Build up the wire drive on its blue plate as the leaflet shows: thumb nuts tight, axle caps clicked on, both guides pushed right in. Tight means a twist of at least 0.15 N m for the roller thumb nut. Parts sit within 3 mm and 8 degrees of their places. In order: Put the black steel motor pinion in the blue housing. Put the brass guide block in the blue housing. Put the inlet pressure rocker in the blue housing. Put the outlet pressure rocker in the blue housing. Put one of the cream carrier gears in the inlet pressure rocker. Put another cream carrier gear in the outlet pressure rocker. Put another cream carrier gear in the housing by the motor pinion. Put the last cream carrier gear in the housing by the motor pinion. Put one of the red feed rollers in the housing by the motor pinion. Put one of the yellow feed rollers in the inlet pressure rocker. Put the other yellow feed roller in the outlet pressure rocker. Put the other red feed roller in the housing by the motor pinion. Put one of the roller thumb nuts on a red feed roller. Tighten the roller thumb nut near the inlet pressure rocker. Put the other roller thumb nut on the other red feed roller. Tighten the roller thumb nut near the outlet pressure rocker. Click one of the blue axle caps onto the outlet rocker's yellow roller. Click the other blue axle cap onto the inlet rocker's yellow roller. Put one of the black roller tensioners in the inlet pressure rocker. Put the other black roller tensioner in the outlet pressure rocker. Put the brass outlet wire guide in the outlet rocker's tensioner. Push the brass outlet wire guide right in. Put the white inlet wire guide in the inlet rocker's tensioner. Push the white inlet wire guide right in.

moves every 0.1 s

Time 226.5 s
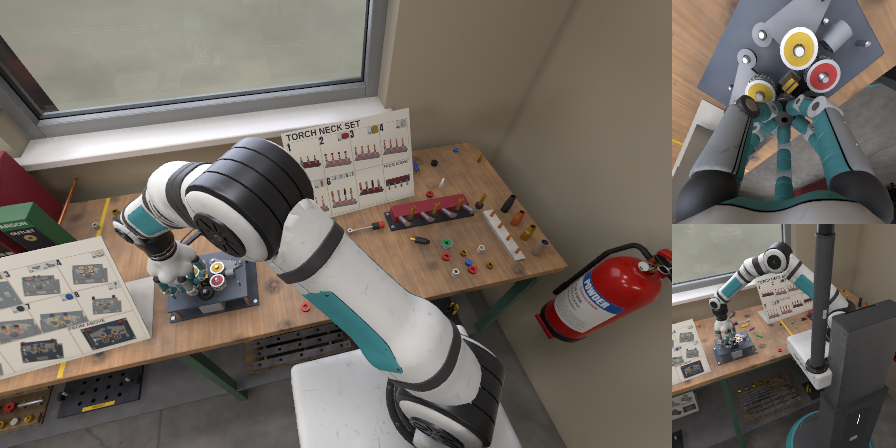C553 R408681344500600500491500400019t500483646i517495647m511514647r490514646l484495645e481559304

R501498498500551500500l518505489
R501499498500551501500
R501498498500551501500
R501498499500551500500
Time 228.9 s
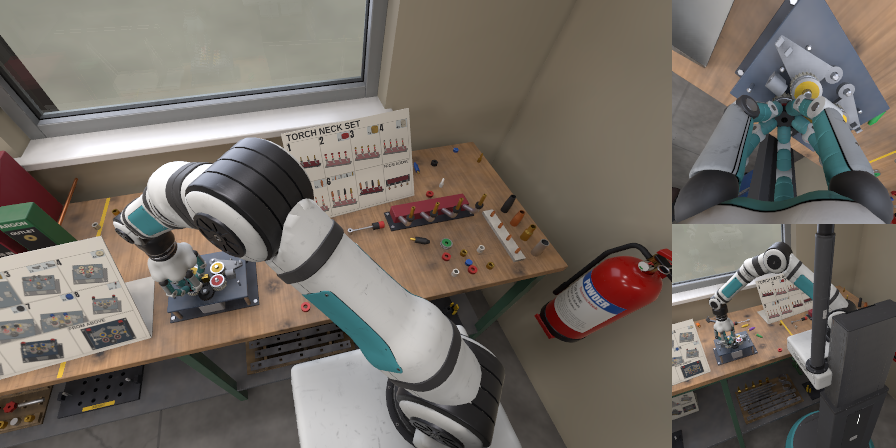C553 R408682344500600500600500494019t500483646i517495647m511514647r490514646l484495646e481559304

R501499499500529500500
R501499499500510500500
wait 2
R501498499t500508496i489503494m493491494r507492495l510503495
Rt500499500i499500500m500499500r500499500l501500500
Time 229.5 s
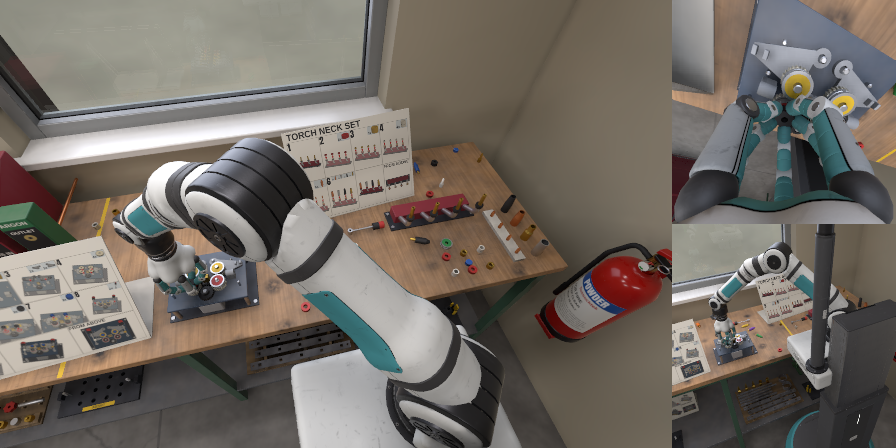C553 R408682344500600500595500469019t500483646i517494647m511514647r490514646l484495646e481559304

Ri501500500m500501500r500501500l499500500
R501498499500497501500r500501500
R501498499500479501500t500500499i500500499m500500499r500501499l499500499
R502498499500459500500t500499499i500500499m500500499r499501499
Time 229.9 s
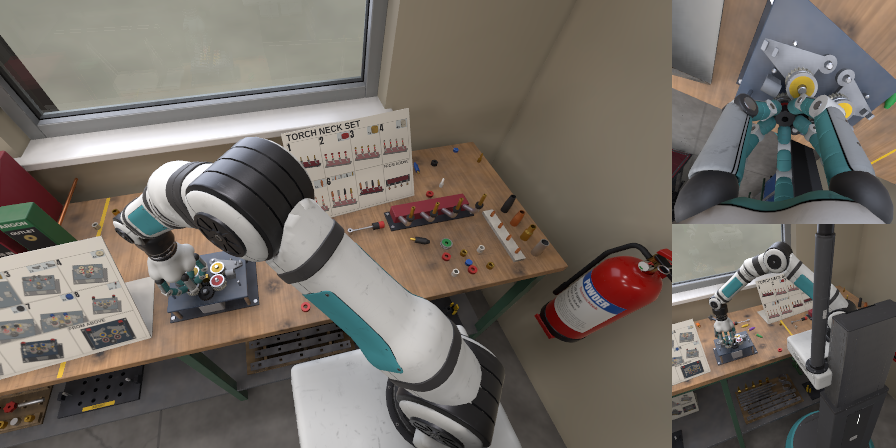C553 R408681344500600500600500491023t500481646i520494647m512516647r489516646l482494646e481558304

R501499500500451500500t500496499i502498499m502502499r498503499l496499499
R501499500500450500500t500496500i503498499r498502500l497499500
R502499499500450500500t500498501i502499500m502502500
R501499499500450500500
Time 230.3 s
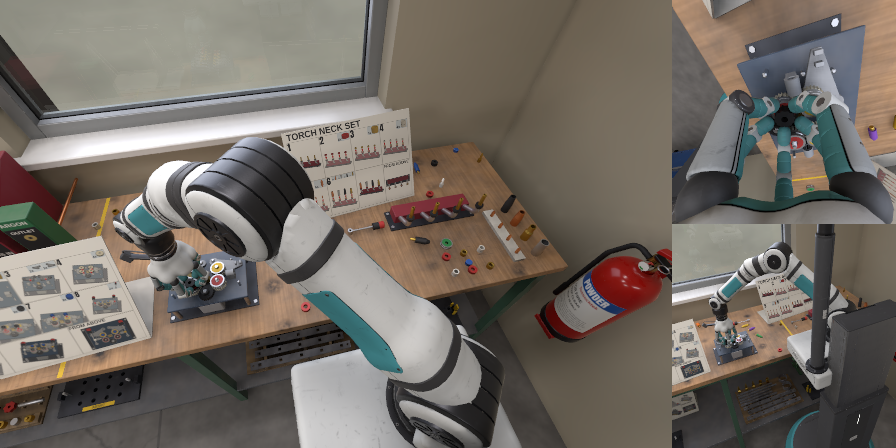C553 R408681344500600500578500563029t500477646i522493646m514518647r487518646l479493646e481559304

R501499499500449500500r500500501l499500501
R501499499500449500500
R501498499500450501500t500499500
R501498500500450501500
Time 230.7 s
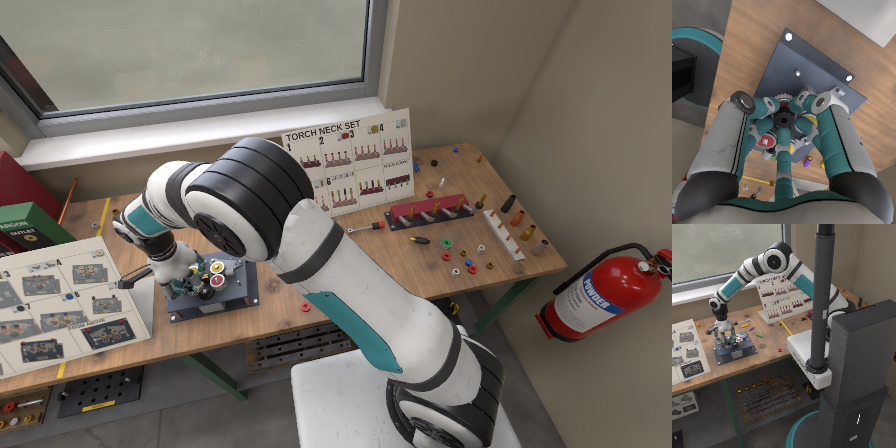C553 R408681344500600500512500599030t500477647i522493647m514519647r487518647l478493646e481558304

R502499500500450500500
R502499499500450500500r500501500
R501499499500449500500
R501499499501449500500
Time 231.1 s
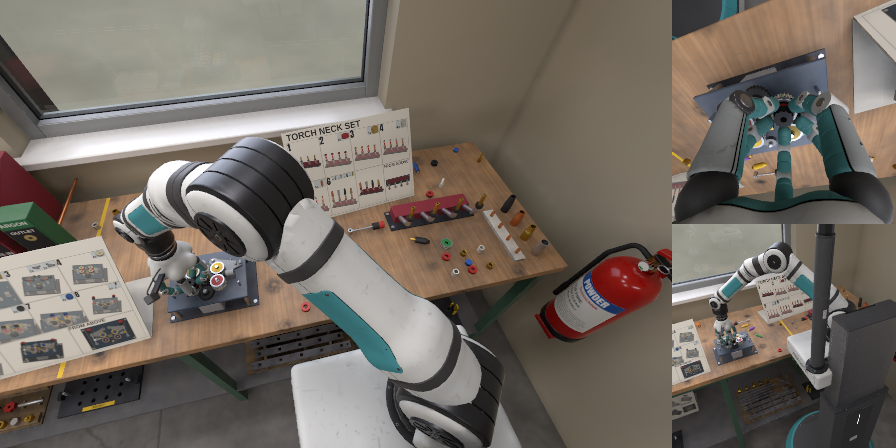C553 R408681344500600500439500579030t500477647i522493647m514519647r487519647l478493646e481558304

R501499499501450500500
R501498499500450500500
R501498500500450500500
R502499500500450500500
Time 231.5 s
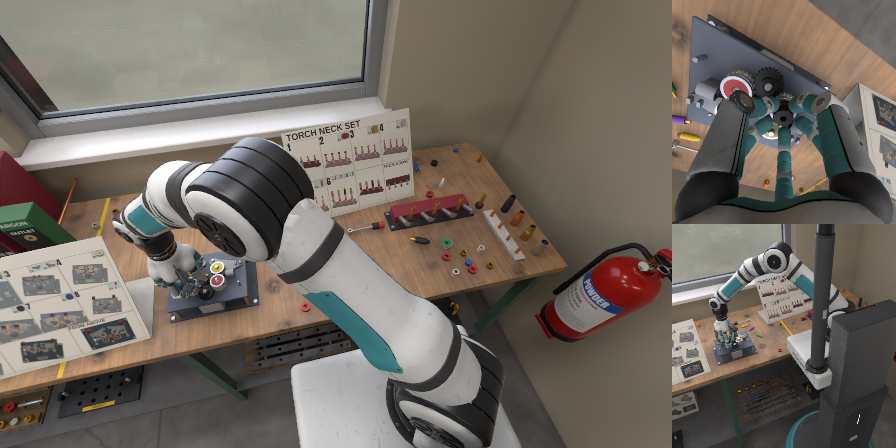C553 R408681344500600500403500523030t500477647i522493647m514519647r487519647l478493646e481558304

R502499499500450500500
R501499499500450500500
R501499499500449500500
R501499499500449500500
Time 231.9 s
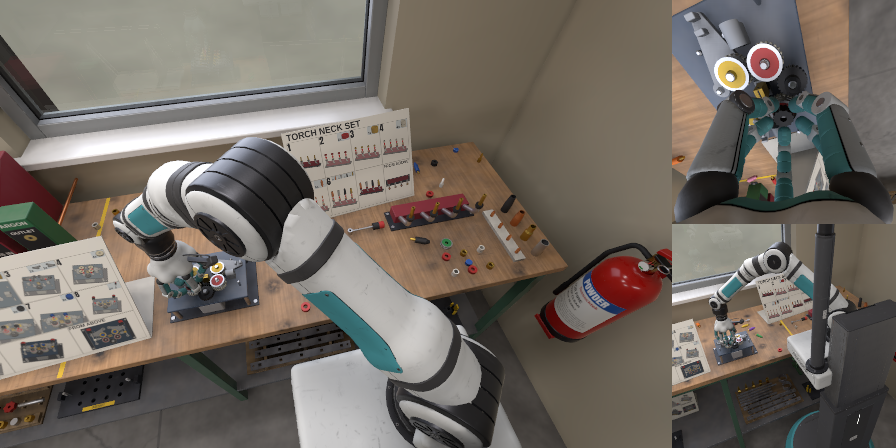C553 R408681344500600500420500440030t500477647i522493647m514519647r487519647l478493646e481559304

R501499499500450500500
R501499499501454500500
R501498499501471501500
R502498499500490501500
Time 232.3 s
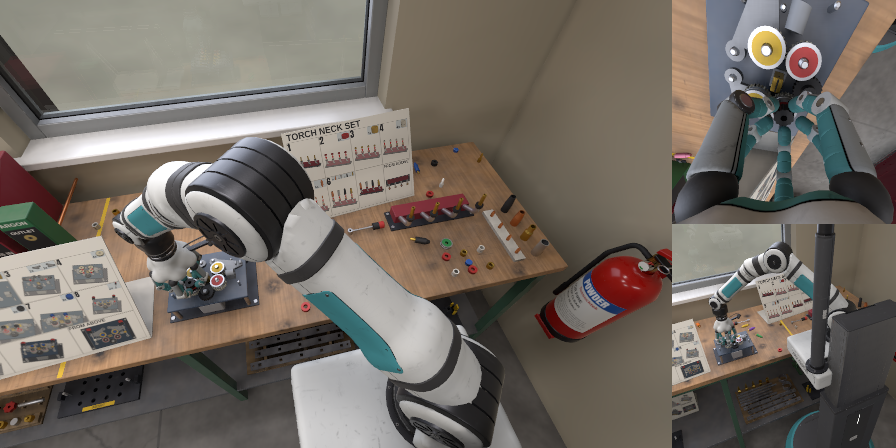C553 R408681344499600500462500407030t500477647i522493647m514519647r487519647l478493646e481558304

hold
Rt500502500i498500500m499499500r501498500l501500500
Rt500505500i495501500m497496500r503496500l505501500
Rt500505500i495502500r503496500
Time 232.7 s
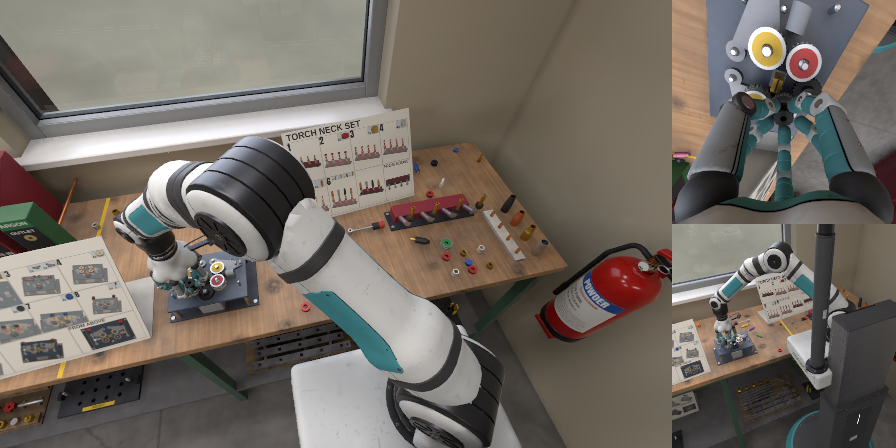C553 R408681344499600500462500407025t500480647i519493647m513517647r488517647l481494647e481558304

Rt500505500i495502500m497496500r503495500l505501500
Rt500500499i497501500m496496500r503495500l501500500
R501499499i500500499m498497499r500499499
Rt500508496i491503495m495493495r505492495l509503495
Rt500514493i483506490m491488490r510487490l517506490
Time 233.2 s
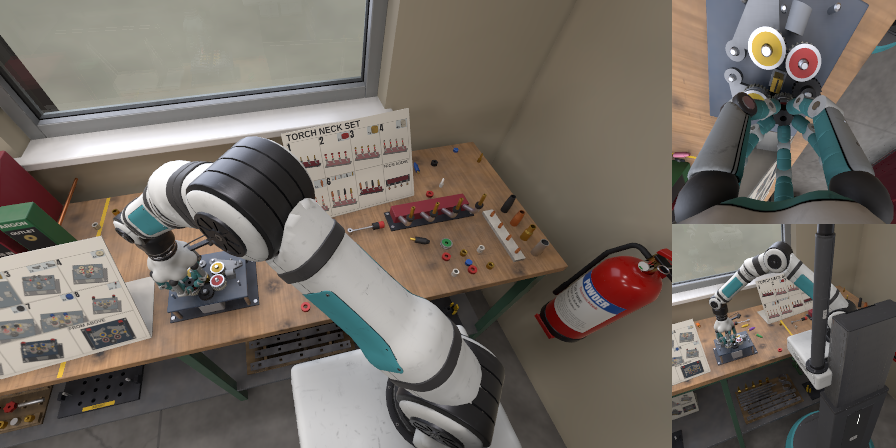C553 R408681344499600500462500407021t500480647i518494647m511514647r489514647l482494647e481558304

Rt500518491i478507486m488484487r513482486l522507486
Rt500516492i479507487l521506487
Ri479506487r513483487
hold
R501498499500503500500m487484488
R501498499500520500500
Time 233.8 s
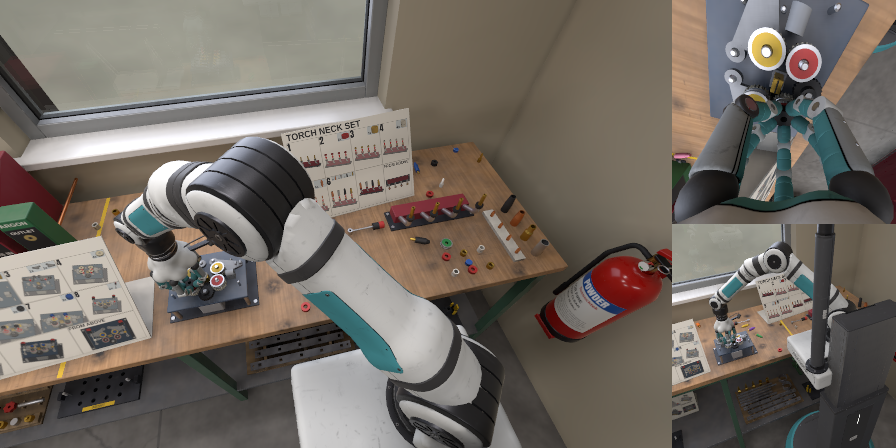C553 R408681344500600500460500408019t500482646i516495646m511513646r490514646l483495646e481558304

R501498499500538500500
R501498499500546500500
R501498499500547500500
R501498499500547500500l521504488
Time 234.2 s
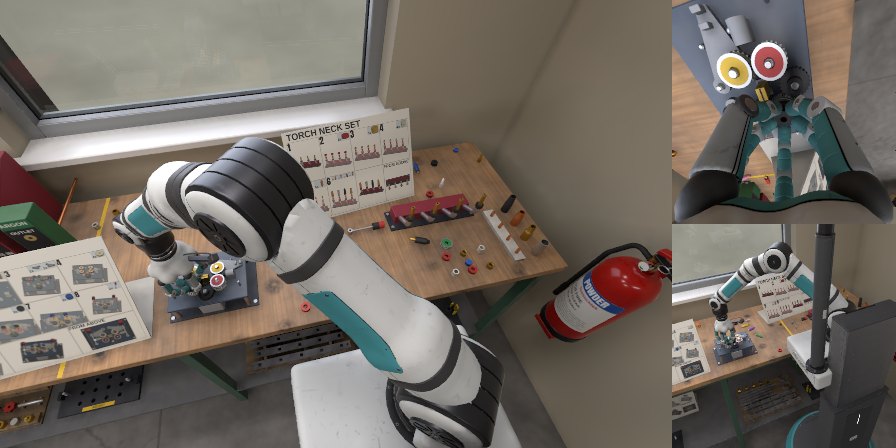C553 R408681344500600500413500450018t500482646i516494646m511513646r491514646l483496646e481558304

R501498499500547500500
R501498499500548501500
R501498499500548501500
R501498499499547500500m486485488l522503487
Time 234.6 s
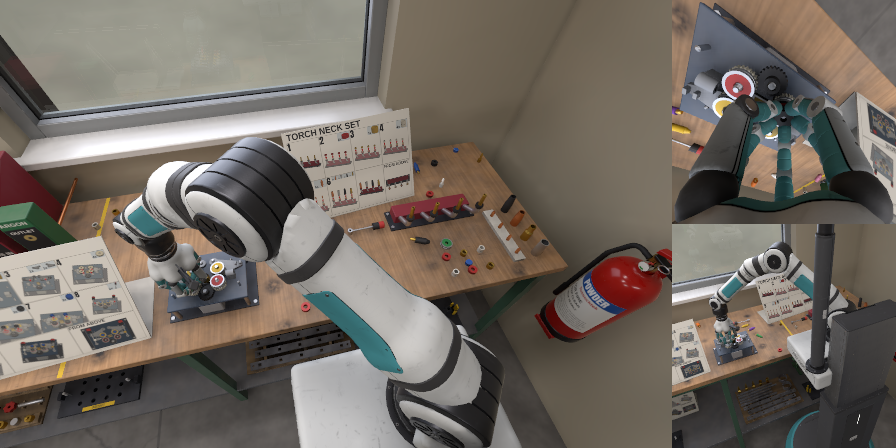C553 R408681344500600500402500521018t500482646i516494646m511513646r490514646l483496646e481558304

R501499499499547500500
R501499499500547500500r512482487
R501498499500547500500i481508487l522503487
R501498499500548501500
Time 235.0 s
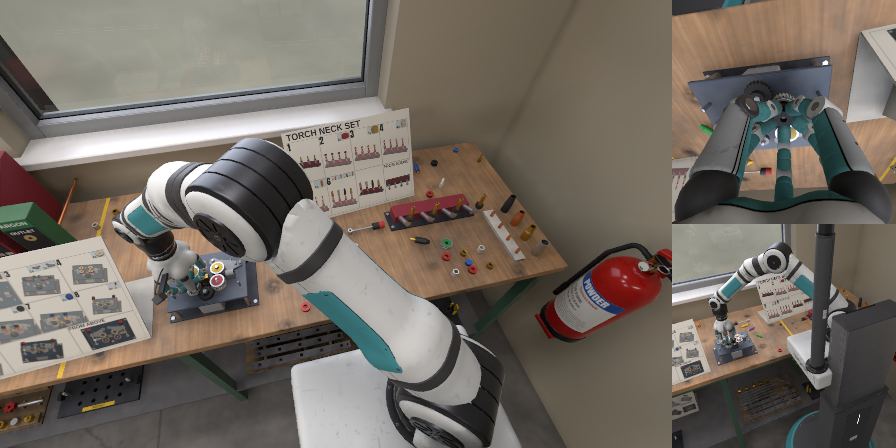C553 R408682344500600500433500575018t500482646i516494646m510513646r490514646l483495646e481559304

R501499499500544501500
R501498499500527500500i480506488m487485488
hold
hold
